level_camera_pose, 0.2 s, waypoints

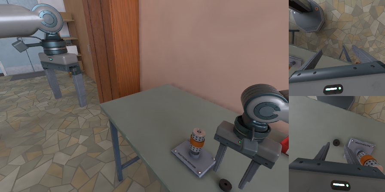R 262 406 257, 0 100 0, -68 0 73, 60. L -279 235 439, 0 100 0, -90 0 44, 128. Camera 1329, 0 45 89, 100 0 0
R566601314500600500432500573060 L430559360500600500410500544128

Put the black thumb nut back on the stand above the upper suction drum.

R566605313500600500432500573060
